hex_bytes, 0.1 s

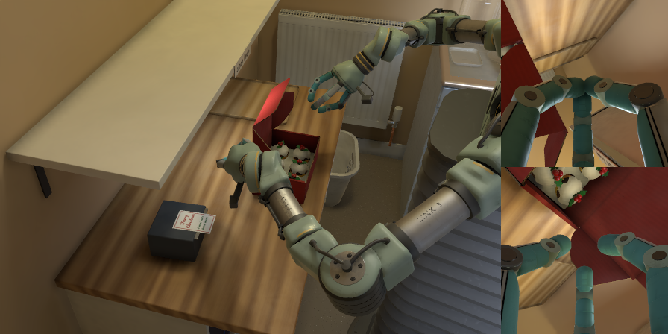R 189 703 1129, -70 71 -10, -71 -71 -7, 29, tips 0 -23 146, 20 11 146, -19 11 146. L -34 711 895, -27 51 82, -95 0 -32, 1, tips 0 8 145, 5 -4 145, -8 -7 145. Base. Camera 886, 0 64 77, 100 -1 0

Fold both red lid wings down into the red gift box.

7A78257FC79082672BCA3800800800800800800800800800800800800800800800FFF8008198178117F78107F07F280D800800800
